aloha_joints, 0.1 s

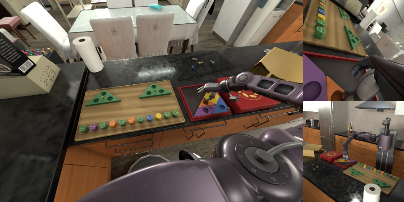R joints 72 98 -97 98 128 -39 -64, 360 -427 61, 3 2 -100, 78 63 4, 39, tips 12 13 104, 20 65 105, 5 65 105, -8 34 53, -18 33 49. Torso joints 666. Base. Head -19 56. Camera 117 -26 546, 54 -18 -83, -32 -95 0
[1.252, 1.716, -1.699, 1.716, 2.234, -0.680, -1.125, 0.49, 0.012, 0.013, 0.104, 0.020, 0.065, 0.105, 0.005, 0.065, 0.105, -0.008, 0.034, 0.053, -0.018, 0.033, 0.049, 0.666, 0.000, 0.000, 0.000, -0.325, 0.970]

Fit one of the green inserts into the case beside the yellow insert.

[1.258, 1.647, -1.643, 1.751, 2.148, -0.724, -1.047, 0.49, 0.012, 0.013, 0.104, 0.019, 0.065, 0.105, 0.006, 0.065, 0.105, -0.008, 0.034, 0.054, -0.018, 0.033, 0.049, 0.666, 0.000, 0.000, 0.000, -0.325, 0.970]
